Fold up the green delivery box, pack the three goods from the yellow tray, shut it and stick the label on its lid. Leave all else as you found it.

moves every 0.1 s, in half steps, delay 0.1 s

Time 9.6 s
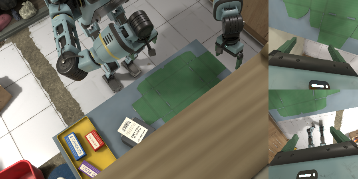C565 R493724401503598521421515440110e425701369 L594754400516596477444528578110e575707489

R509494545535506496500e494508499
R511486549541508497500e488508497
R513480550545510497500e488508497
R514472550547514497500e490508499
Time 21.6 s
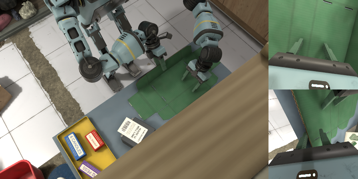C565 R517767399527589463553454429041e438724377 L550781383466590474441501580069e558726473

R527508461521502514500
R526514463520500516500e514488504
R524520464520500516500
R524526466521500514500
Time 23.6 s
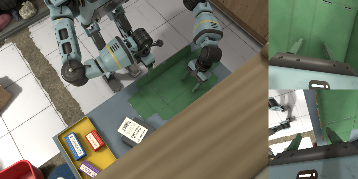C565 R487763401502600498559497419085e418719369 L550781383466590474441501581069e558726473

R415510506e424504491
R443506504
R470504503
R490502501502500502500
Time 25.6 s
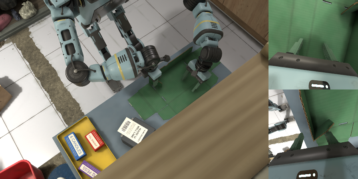C565 R503775391500600500560500420064e429724373 L550781383466590474441501581069e558726473

R532500520
R517500510500500500475
R508500505
R504502502500500500478
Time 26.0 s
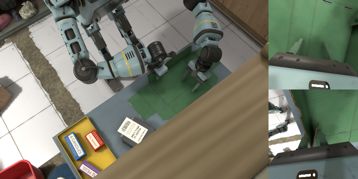C565 R508775394500600500560500420025e434724375 L550781383466590474441501581069e558726473

R504502500
hold
R502500502
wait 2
R502500502502500500507
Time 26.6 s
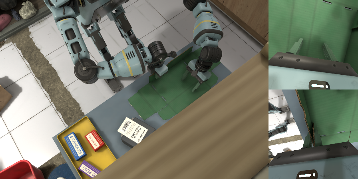C565 R508775394500600499560499420011e434724375 L550781383466590474441501581069e558726473

R500500500
R500498498502500500519
R499494494
R497488490500500500522
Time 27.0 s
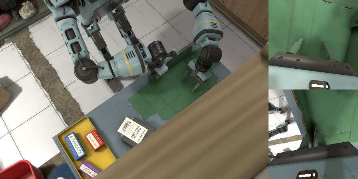C565 R508775394500600500560500420037e434724375 L550781383466590474441501581069e558726473

R489466487
R482446482500502500513
R486444466502516500500
R495456451502534502505e489470491
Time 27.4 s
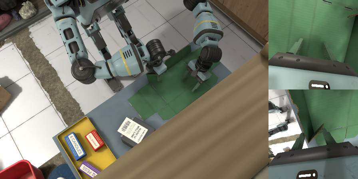C565 R505766391501600500558499419064e431719372 L550781383466590474441501581069e558726473

R507478440502550502500
R517492436502560500505
R522502434502564500500
R522502432502566500505
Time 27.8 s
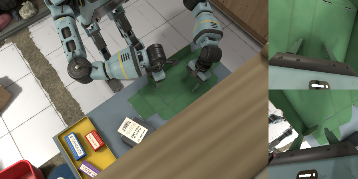C565 R507761378500600501522501403074e432716372 L550781383466590474441501581069e558726473

R522502432502566500500
R522504432500564500506
R522504432500564500500
R522504434500564498505e527484507
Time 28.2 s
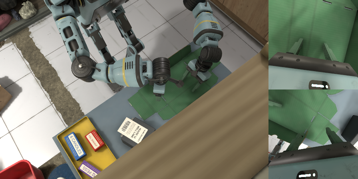C565 R511761363501600502473503404085e437716374 L550781383466590474441501581069e558726473

R519510440500564498500e527490509
R516524447500560500500e529500513
R512558461500538500500
R509586475
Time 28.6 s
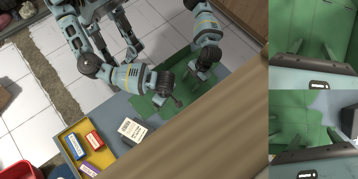C565 R515765351502600503433503426090e443716377 L550781383466590474441501581069e558726473

R503582488
R502560496
R502540498
R502532500500500500500
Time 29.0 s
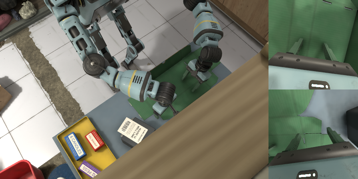C565 R516780349502600502432503427090e445722380 L550781383466590474441501581069e558726473

R508520503
R513512508
R519510512
R521510514
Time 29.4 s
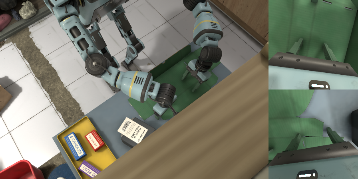C565 R517783350502600502432503427089e447722381 L550781383466590474441501581069e558726473

R515510512
hold
hold
R508500503491500489500
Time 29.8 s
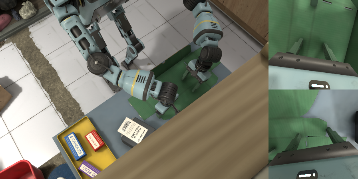C565 R518783351502600502432503427091e448722382 L550781383466590474441501581069e558726473

R508486503480500478500
R510480501477506475500
R514482500479518475500e452504478
R518484500484528482500e479498490
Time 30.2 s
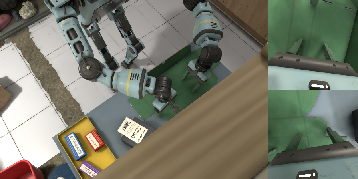C565 R519780351516598487429502430091e436725376 L550781383466590474441501581069e558726473

R522476498493532491500
R527468507502524498500
R534460518506512501490
R537462528512498503500
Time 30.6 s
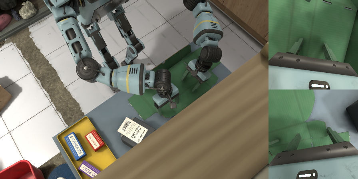C565 R523774351516596479416502445091e440721377 L550781383466590474441501581069e558726473

R540476537520486502480
R537486532530486499500
R541490533543490495500
R541500531546492487485
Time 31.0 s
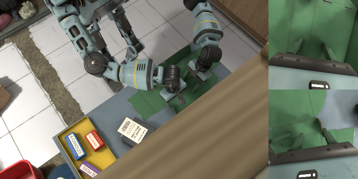C565 R530768358516599497420511440064e450718382 L550781383466590474441501581069e558726473

R537520526536496480500
R526536517525498479494
R517540510514500483500
R509538505507500489496
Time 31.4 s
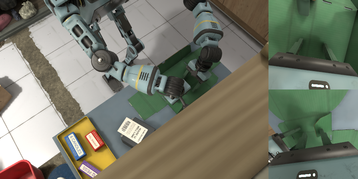C565 R537773363529593522426536444044e453723385 L550781383466590474441501581069e558726473

R506536503507500493500
R500520498
R491490489498500502500
R473466475490500513496
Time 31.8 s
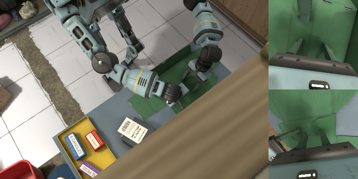C565 R538778364533591525427541445040e452725385 L550781383466590474441501581069e558726473

R448448458481500526500e485454476
R432440458474500533517
R428434480477500530500
R421450501483496522527
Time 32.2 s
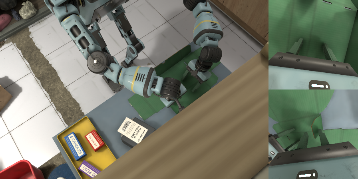C565 R526766357515598511422518441047e446716379 L550781383466590474441501581069e558726473

R405488507490488513500
R390518508495484508515
R384530507497484506500e387524467
R392538508497484506509e394520478
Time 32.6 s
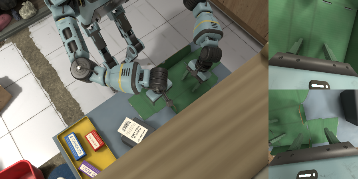C565 R505763358506600503426507433082e424720371 L550781383466590474441501581069e558726473

R407556508499486506500e409526490
R433568503502492504500e436528499
R464566498502496502500
R488556497
